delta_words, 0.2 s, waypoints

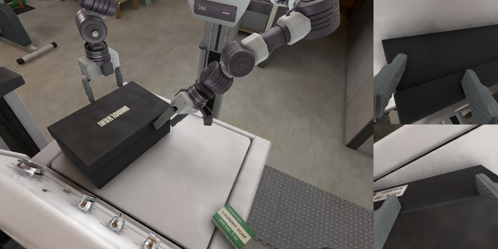R -237 506 597, -2 100 1, 64 0 77, 104. L -31 543 494, -63 77 -10, -56 -54 -63, 75. Camera 635, 5 74 67, 100 -7 0

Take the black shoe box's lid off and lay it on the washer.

R right 4 up 20 near 4 tipnear 1 cw 1 tipright 1 open 1 L left 4 up 19 away 4 tipaway 1 cw 2 tipright 1 open 1
